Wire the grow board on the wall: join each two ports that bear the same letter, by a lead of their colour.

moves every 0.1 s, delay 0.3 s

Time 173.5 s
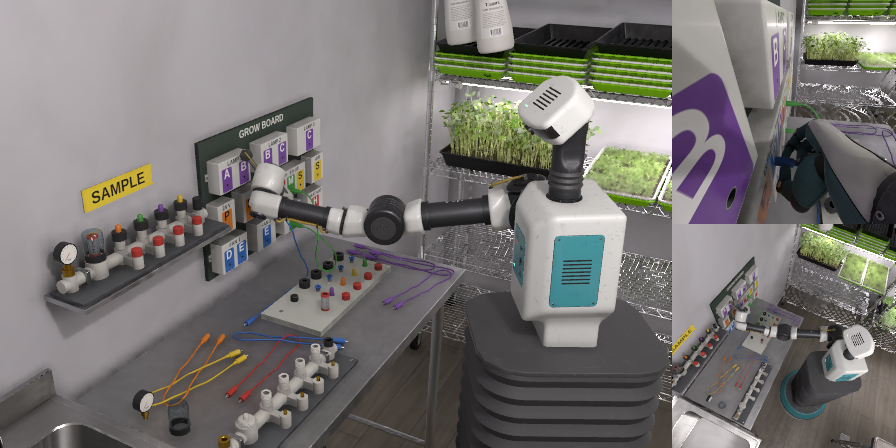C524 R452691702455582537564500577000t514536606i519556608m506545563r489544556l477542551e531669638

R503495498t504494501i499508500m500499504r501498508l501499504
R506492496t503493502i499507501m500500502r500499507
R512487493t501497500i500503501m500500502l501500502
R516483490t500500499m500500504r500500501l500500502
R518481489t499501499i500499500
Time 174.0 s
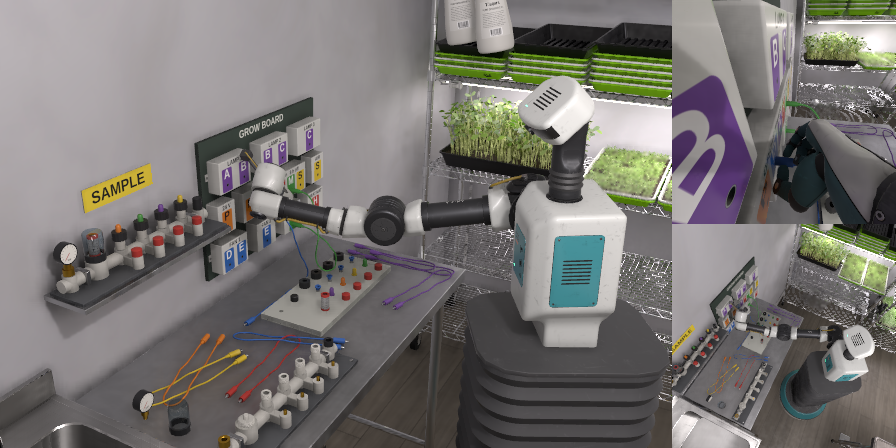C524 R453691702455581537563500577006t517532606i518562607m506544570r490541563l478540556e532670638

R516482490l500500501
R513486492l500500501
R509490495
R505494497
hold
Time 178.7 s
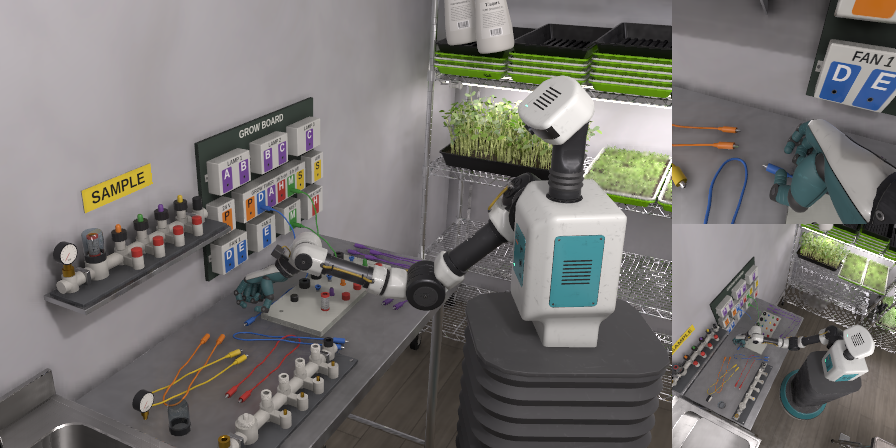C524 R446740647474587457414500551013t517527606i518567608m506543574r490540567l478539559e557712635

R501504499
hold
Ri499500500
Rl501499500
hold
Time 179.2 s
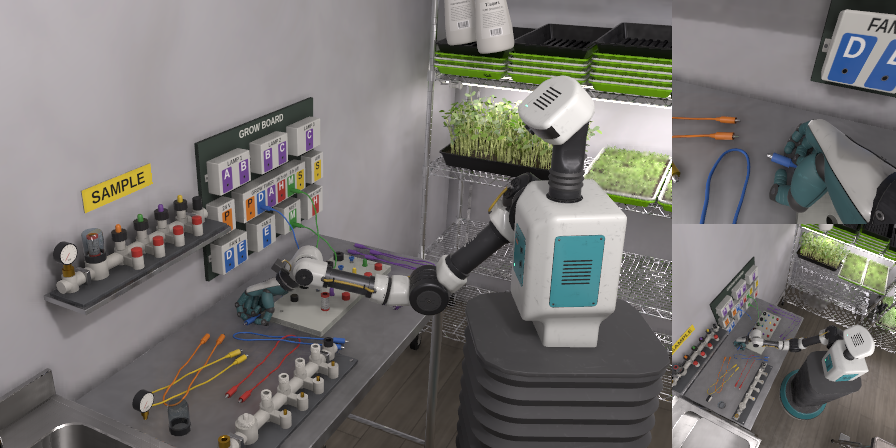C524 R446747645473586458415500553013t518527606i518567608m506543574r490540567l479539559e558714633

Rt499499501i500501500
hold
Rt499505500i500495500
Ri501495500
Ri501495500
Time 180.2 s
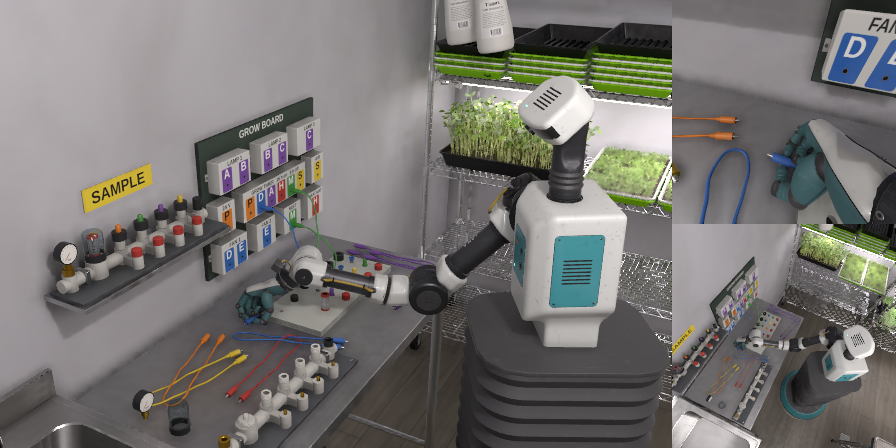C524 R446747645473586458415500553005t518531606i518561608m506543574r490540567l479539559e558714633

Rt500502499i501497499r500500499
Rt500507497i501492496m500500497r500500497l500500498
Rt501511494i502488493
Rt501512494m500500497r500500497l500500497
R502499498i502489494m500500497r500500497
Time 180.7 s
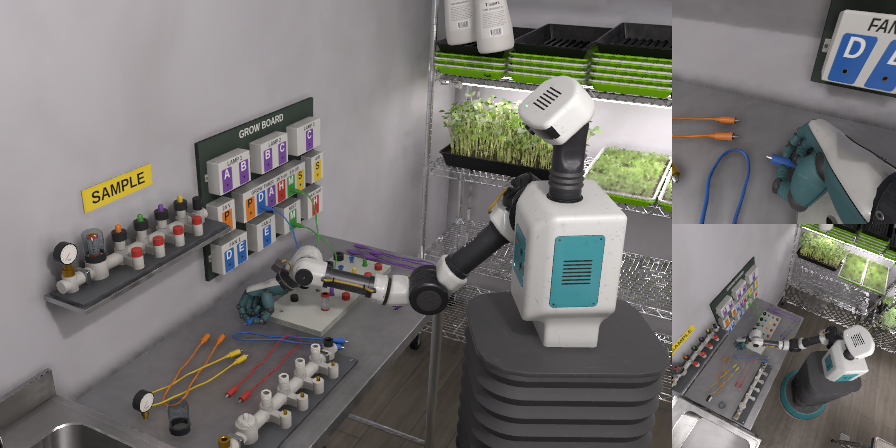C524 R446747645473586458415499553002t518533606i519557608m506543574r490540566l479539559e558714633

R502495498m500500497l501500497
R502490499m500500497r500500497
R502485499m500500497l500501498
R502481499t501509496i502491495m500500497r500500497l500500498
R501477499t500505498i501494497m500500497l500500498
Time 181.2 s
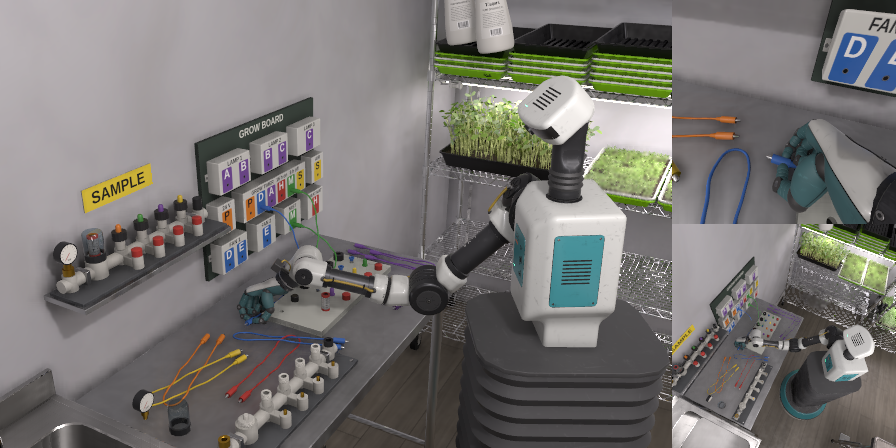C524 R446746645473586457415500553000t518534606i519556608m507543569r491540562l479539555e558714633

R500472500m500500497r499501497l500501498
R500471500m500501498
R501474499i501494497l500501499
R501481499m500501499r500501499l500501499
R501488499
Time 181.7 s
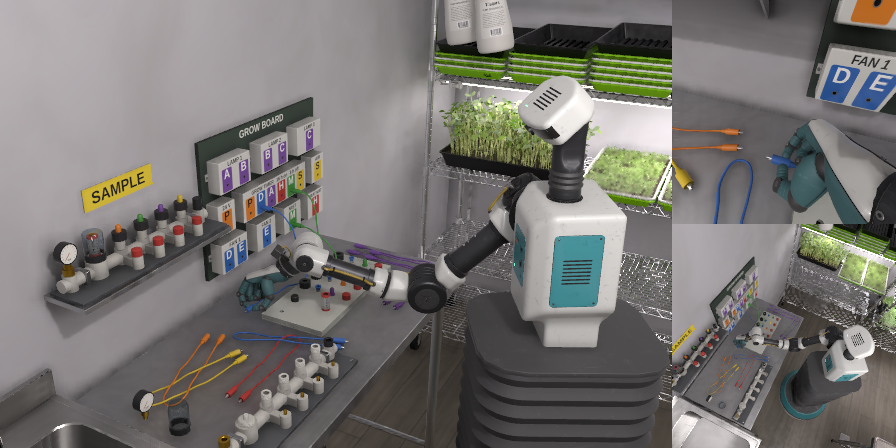C524 R447736645473586458415500553001t518534606i519556608m507543564r490541558l479540552e557713633

R501493499
Rr500501499
hold
hold
R501498500
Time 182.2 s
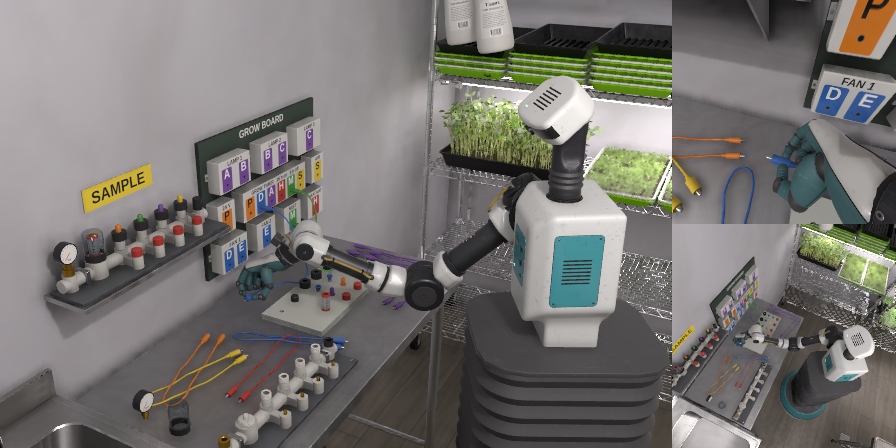C524 R447729645473586458415500553001t518534606i518556608m507545563r490542557l478541551e556711634

R503498503 B501501502
R505498507501501500500 B501501505
R507499511501502500500 B502502508
R509498515500502500500 B502503511
R512498519500503500500 B503505514
R514498523500503500500 B503505516
R515498525500504500500 B504506518
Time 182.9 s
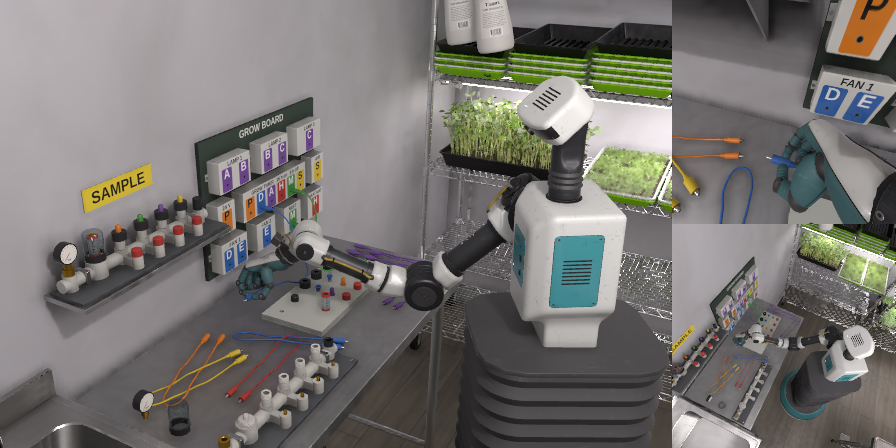C524 R447729646473587458416499553001t518534606i518556608m507545563r490542556l478541551e556712635

R516499529500504500500 B505506520
R518499531500504500500 B505507522
R518498533500504500500 B505507523
R519498533500505500500 B505507524
R520497533500505500500 B505507524
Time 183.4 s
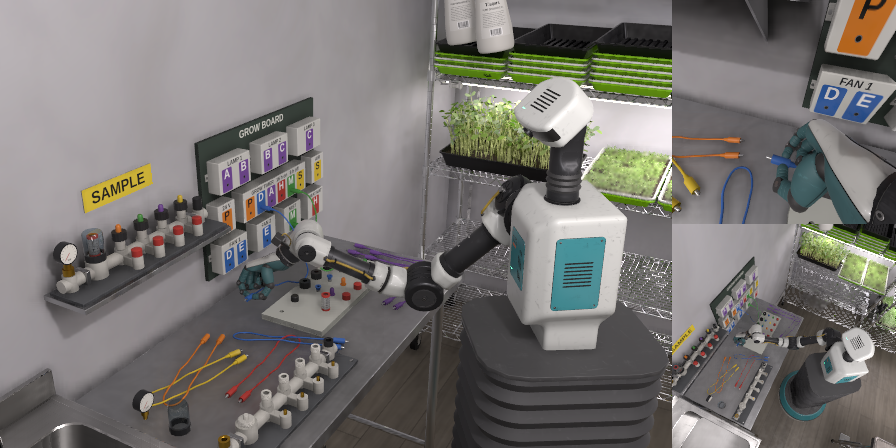C524 R447729646473587458416500554001t518534606i518556608m507545563r490542556l478541551e556714638

R519498533500505500500 B505507523
R519498533500505500500 B505507522
R518498530500504500500 B505507522
R517498529500504500500 B504506521
R514498525500503500500 B504505518
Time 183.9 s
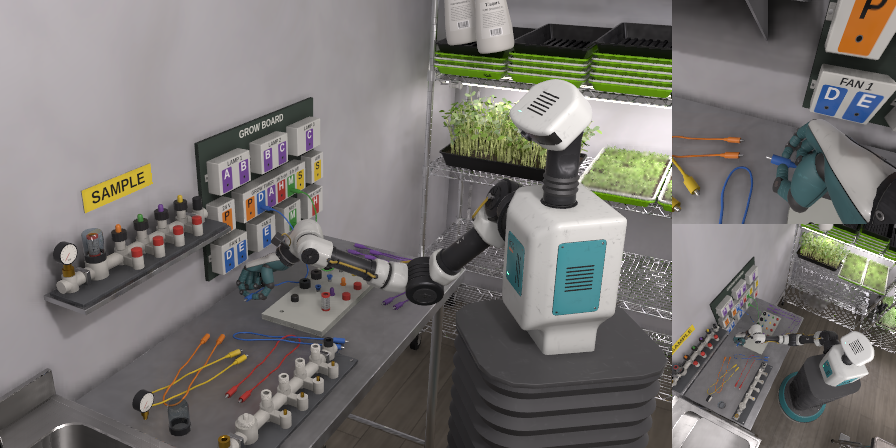C524 R447729646473587458416500554001t518534606i518556608m507545563r490542556l478541551e558714646

R513498523500503500500 B504505516
R511498519500503500500 B503505514
R509498514 B502504511
R508498510500501500500 B502502508
R505498507500501500500 B501501505
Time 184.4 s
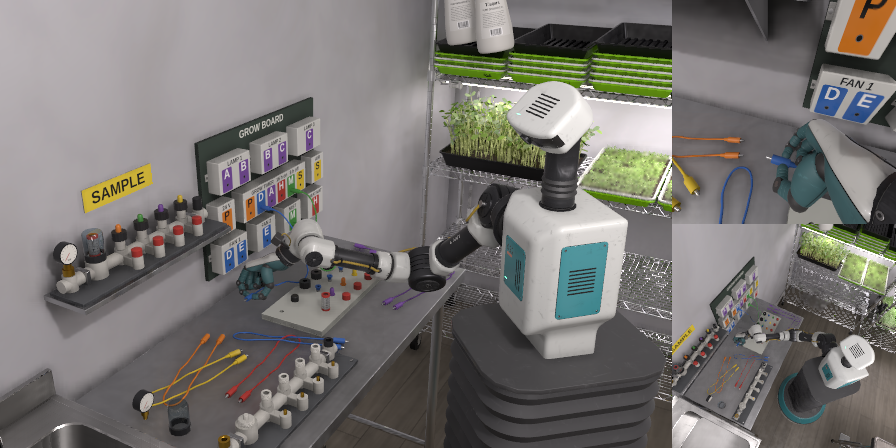C524 R447729646473587458415500553001t518534606i518556608m507545563r490542556l478541551e559710655

R502499503
hold
hold
hold
R501498499
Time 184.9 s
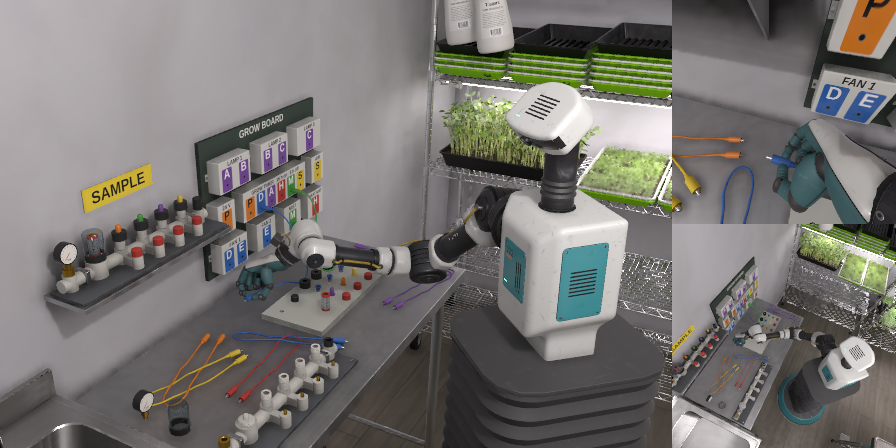C524 R447730646473587458415500553001t518534606i518556608m507545563r490542556l478541551e560707658

R501496500499503499500t501508496i502492496
R501494502497507498500t501511494i502489494
R501490504493514496500t501512494i502489493r500501500
R501488507491520494500i502488493
R500487509490524494500
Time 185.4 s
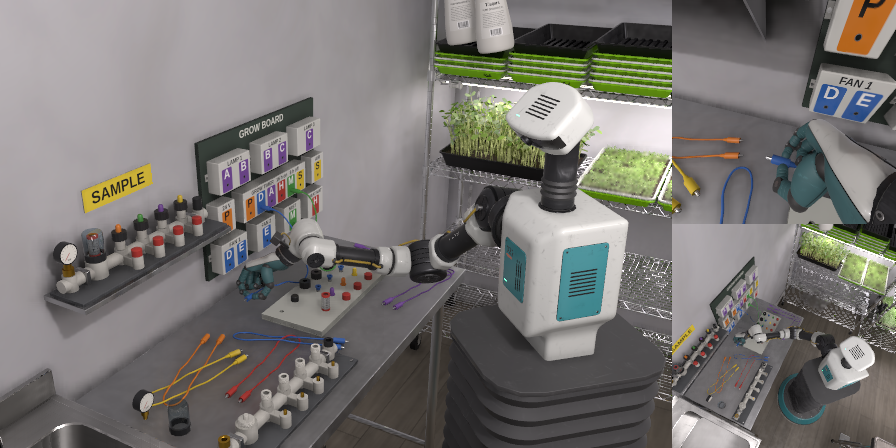C524 R447729646473586457417501556001t518534606i519556608m507545563r490542556l478541551e560707658

R499488511489526495500
R498491512489527496500
R498492513490528496500t503513493
R498493512491527497500
R498495511491525497500
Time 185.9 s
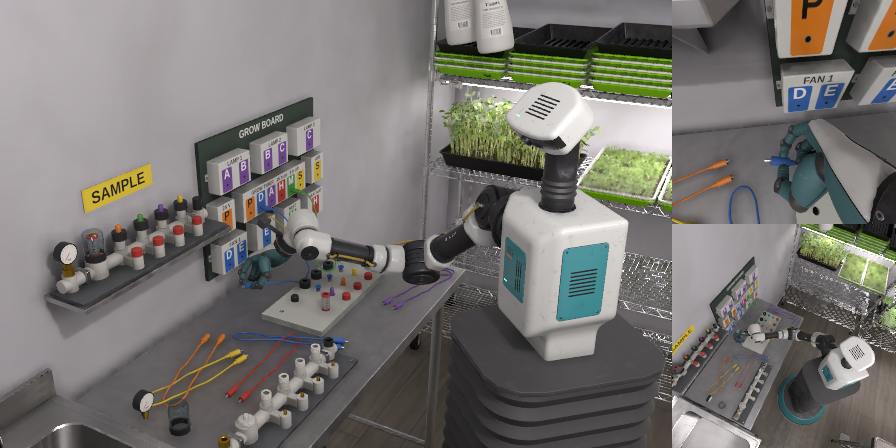C524 R446724651463581455445520581001t516534606i523555608m507545563r490543556l478541551e556707655

R498496509492523498500t504513493m500501500
R499496507494521498500
R500497505495520498500t505513493
R500497504495518499500
R500497504495516499500
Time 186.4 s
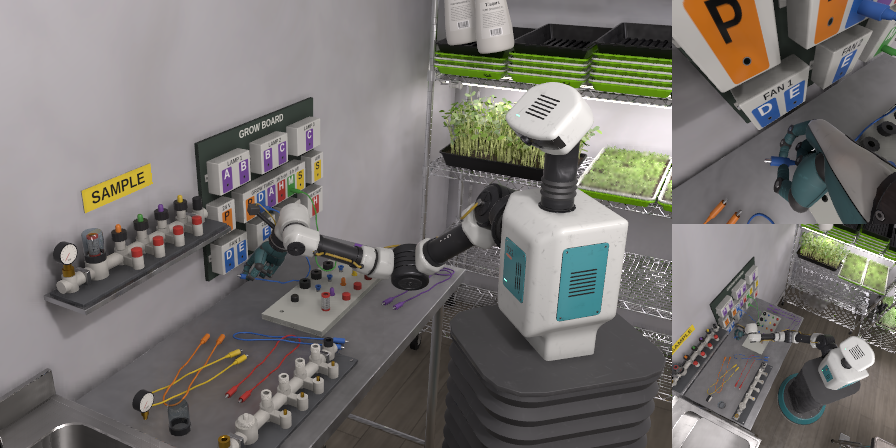C524 R444722657448577463487536592001t516534607i523555608m507545563r490543556l478541551e548707649

R501497503496516499500
R501496502497515499500
R501496502497514499500
R501496501497513500500
R502496501497513500500
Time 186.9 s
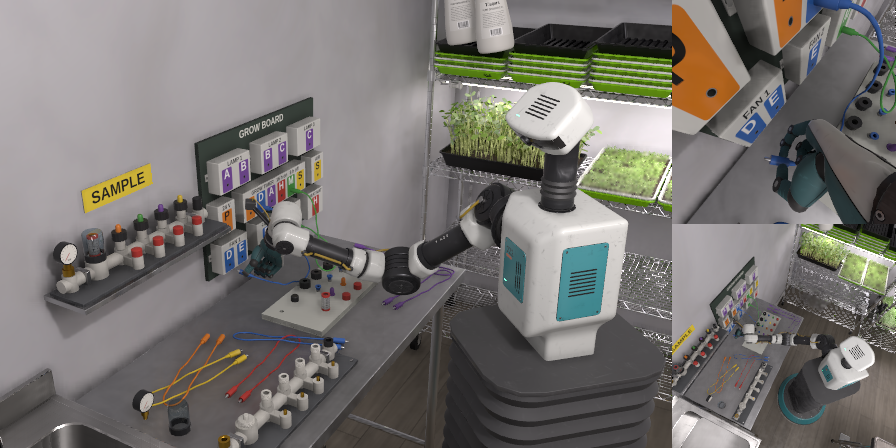C524 R443721660440575474517544588001t518534607i523555608m507545563r490543556l478541551e542706643

R502496501497513500500
R502496501498512499500
R502496500498511499500
R501496500498511499500t505514493i498488493
R498496501499509500500
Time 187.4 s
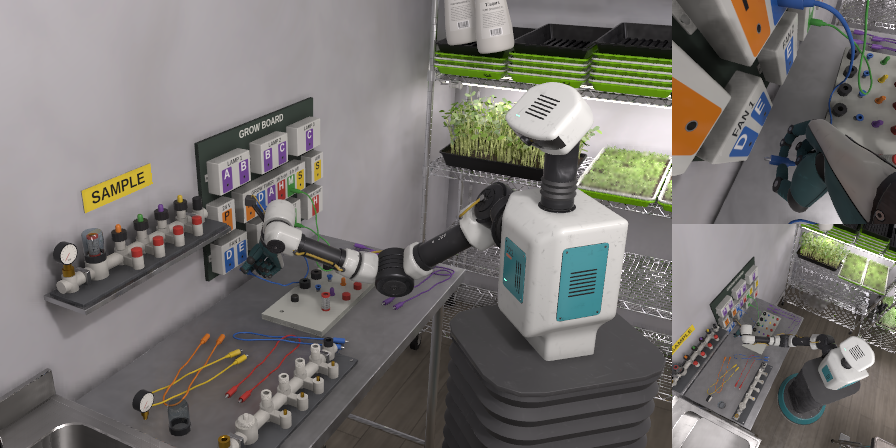C524 R443720662435575485538549579001t518534607i523555608m507545563r490543556l478541551e538705638

R496497502500505500500
R498497502500502500500t502513493i501490494
R500498501
hold
hold
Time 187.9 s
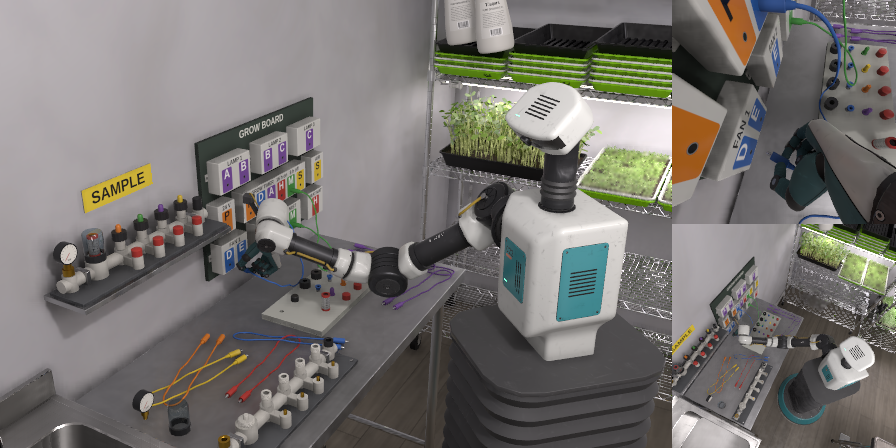C524 R442719663435575493549550572001t522535606i518556609m507545563r490543556l478541551e534702634

R499499500500497501500
R496500501501495501500
R493502503501493502500
R491502503501492502500
R491501504t499512494i502489494
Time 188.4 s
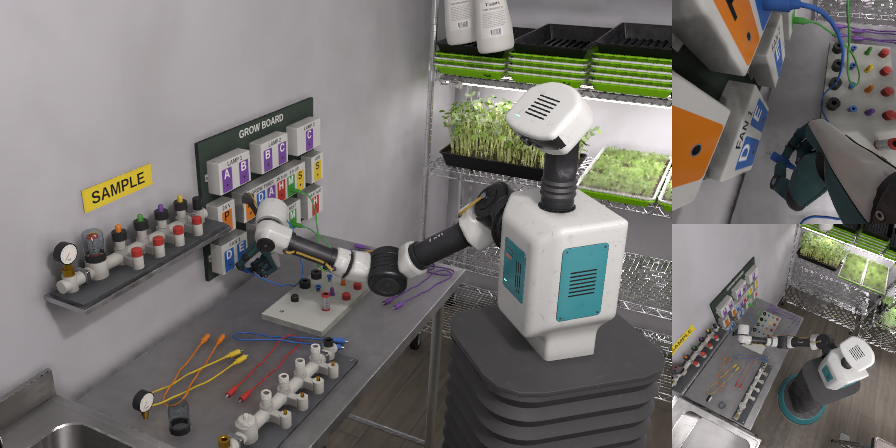C524 R441719663434575491547550573001t522535606i518556609m507545563r490543556l478541551e533702634

R492498503500498501500
R496497502500499500500
R500496500
R500494501t501514492i503486491
Rt501516490i504484489
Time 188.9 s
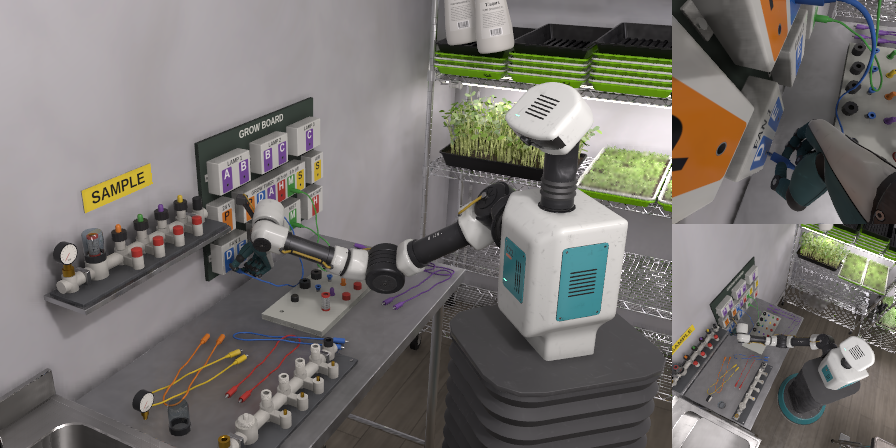C524 R436721665434574486540550577001t520535606i518556609m507545563r490543556l478541551e532700635

R500495500t501518489i504482487
R500494500t502521487i505480485
R500494500t502523485i505478483
R501495500t502522486i505479484
R502495501t502522485i505478483
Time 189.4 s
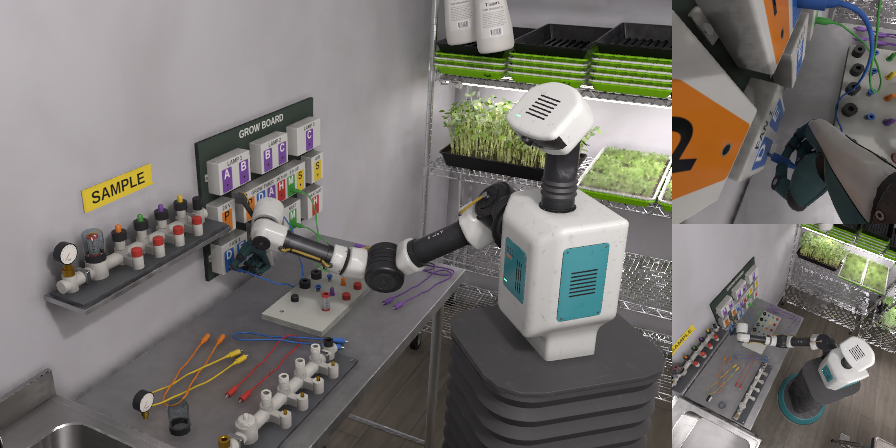C524 R436720665434574486540550577000t520535606i518556608m507545563r490543556l478541551e532700635

R502495502t502523484i506477482
R502495503
R502495503
R501496503t501524483i506476481
hold
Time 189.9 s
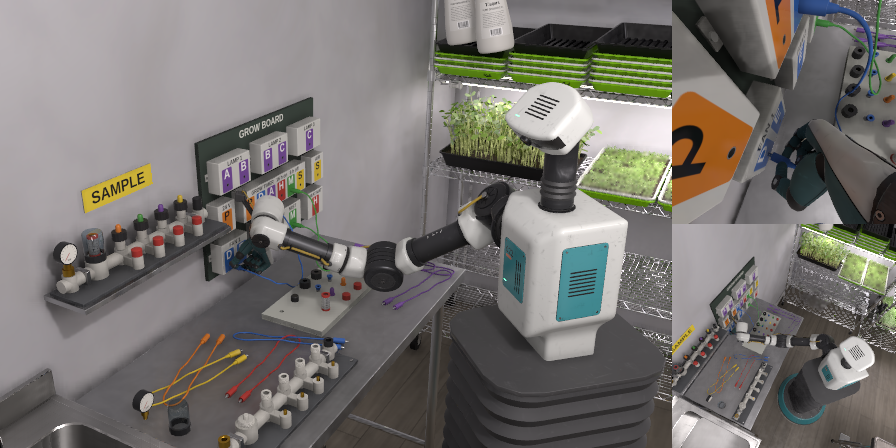C524 R436719666435574486540550577000t520536606i518556609m507545563r490543556l478541551e531699635

R500496502
hold
hold
hold
R500496500500502500500
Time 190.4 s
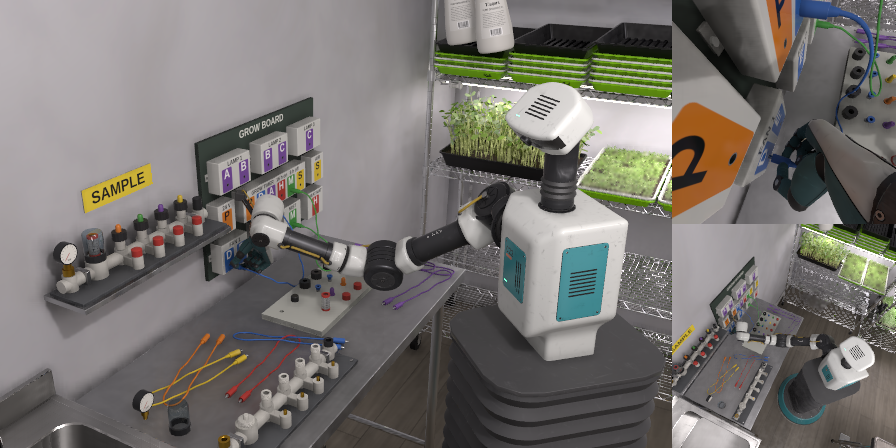C524 R436719667435574486540550577000t518536606i518557609m507545563r490543556l478541551e531699636

R499495501499504499500
R497494502
R495495503
R494496504
R494496503
R496496503502500502500
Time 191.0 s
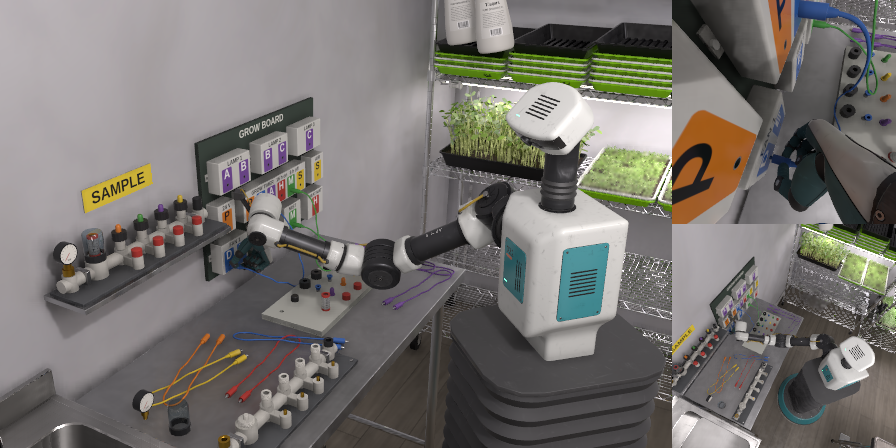C524 R435718667435575487543550575000t517536606i518557609m507545563r490543556l478541551e529697635

R496496503502499504500
R496496503501498502500
R495495504499498499500
R495495503499501498500
R495495502499504498500
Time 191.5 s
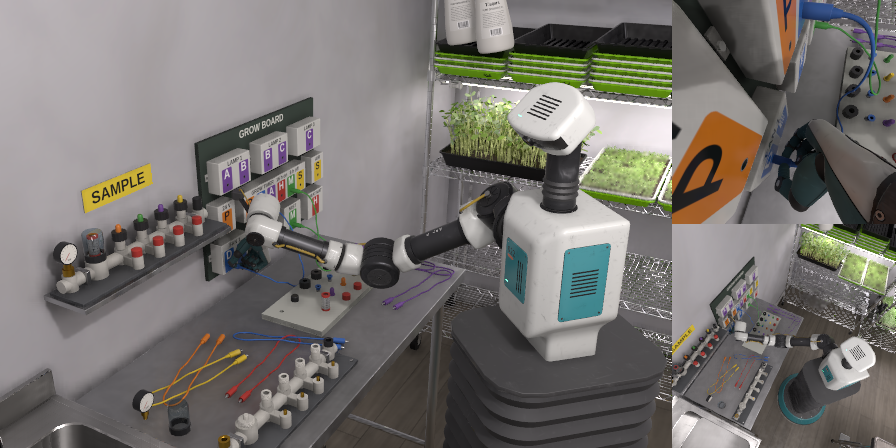C524 R434718668434574488542550576000t516536606i518557609m507545563r490543556l478541551e529697634

R495496502500504501500
R495496502502503503500
R496496503502500503500
R496496503501497501500
R498496502500497500500
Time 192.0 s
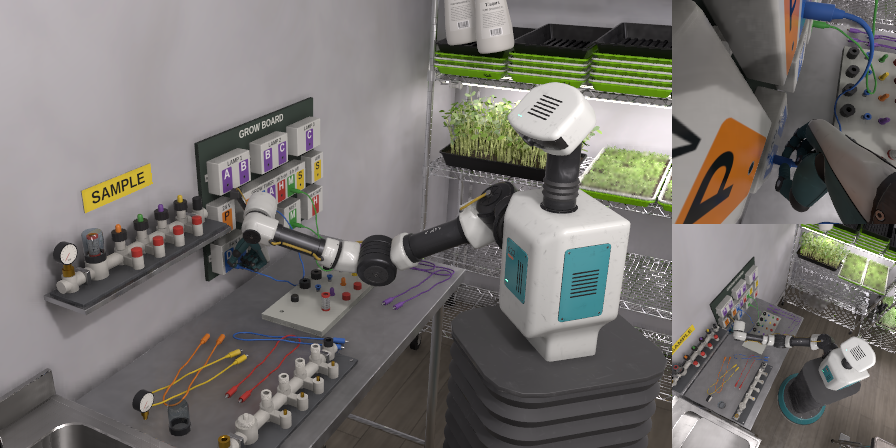C524 R434718668436576488546550573000t515536606i518557609m507545563r490543556l478541551e527694633

R500496501
hold
R500496500
hold
hold
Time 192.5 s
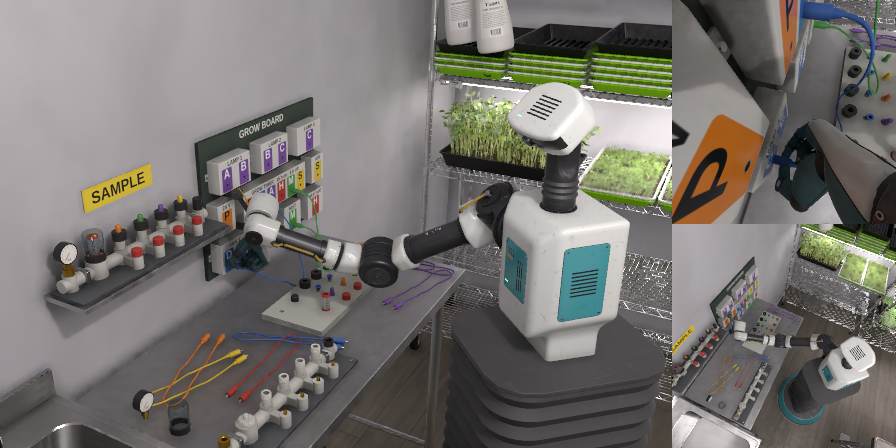C524 R434718668435575488544550575000t515536606i518557609m507545563r490543556l478541551e528696634

R500497500t505522485i505477483m500499501
R501498499t504512493i503488491m500499505r500499504l500499501
Rt502499500i500502497m500500507l501498505
Rt501494500i499507499m500499509r500498508l501498508
R503495498t501493501i499508500l500499506
R507492496i499507501r500499504
R513487493t500498500i500502500m500500502r500500502l500500501
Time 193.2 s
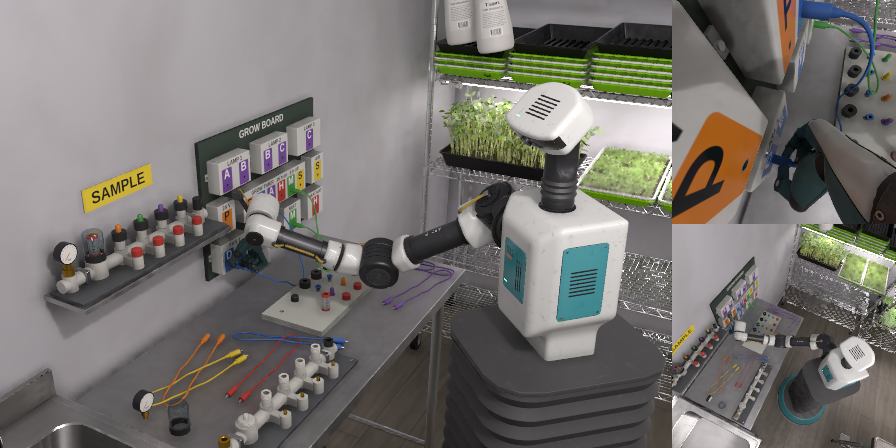C524 R434719668435575488544550575001t517535606i518557608m507544567r490542559l479540553e528696634

R516483492t500500499i500499500
R517481491
R516482491t500501500
R513485492
R509489495
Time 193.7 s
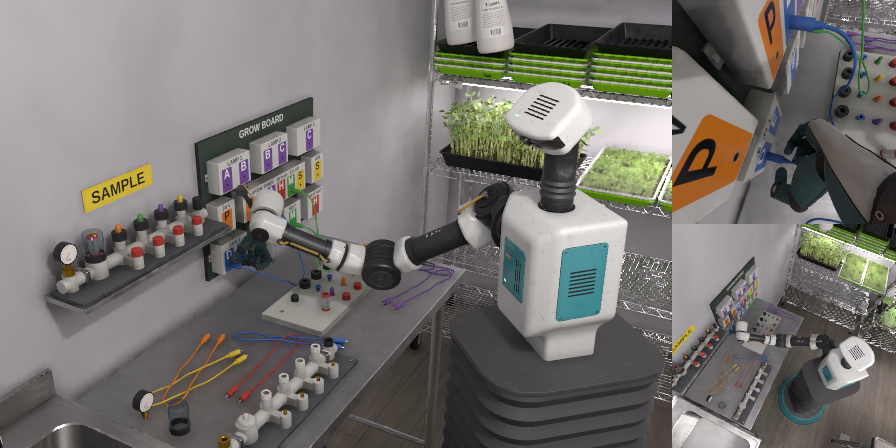C524 R438714665435575488544550575010t518529606i518565608m507543574r490541566l479539559e531698635

R505493497
hold
hold
hold
R502498498501497499500t500497500i500502500
